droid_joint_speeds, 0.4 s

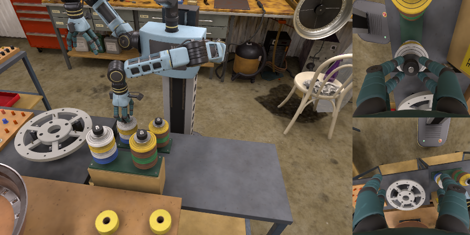R joints 13 137 16 108 -36 100 114, 329 -316 1167, 0 0 -100, 0 100 0, 112, tips 19 -66 131, 19 66 131, -19 66 131, -19 -66 131. L joints 114 -6 -111 66 -58 80 73, 474 -81 951, 0 0 -100, 99 15 0, 28, tips 19 22 131, 19 -22 131, -19 -22 131, -19 22 131. Torso joints 622. Base. Camera 1119 346 1610, -71 -21 -67, -29 96 1

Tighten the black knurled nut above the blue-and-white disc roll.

[0.00, 0.00, 0.00, 0.00, 0.00, 0.00, 0.00, 0.00, 0.000, 0.000, 0.000, 0.000, 0.000, 0.000, 0.000, 0.000, 0.000, 0.000, 0.000, 0.000, 0.19, -0.08, -0.27, 0.01, 0.34, -0.16, 1.95, 0.84, 0.000, -0.012, 0.000, 0.000, 0.013, -0.001, 0.000, 0.015, -0.001, 0.000, -0.014, -0.002, 0.000, 0.000, 0.000, 0.000]
